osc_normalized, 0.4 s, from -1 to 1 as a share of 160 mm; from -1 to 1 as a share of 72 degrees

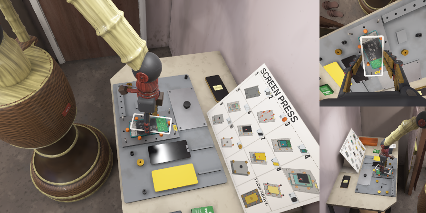R 591 -30 75, 1 0 -100, -9 100 0, 71. Base. Camera 716 -440 779, -12 56 -82, 97 24 2

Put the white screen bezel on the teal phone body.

[-0.052, 0.017, -0.105, -0.002, 0.003, 0.245, -0.01, 0.000, 0.000, 0.000]
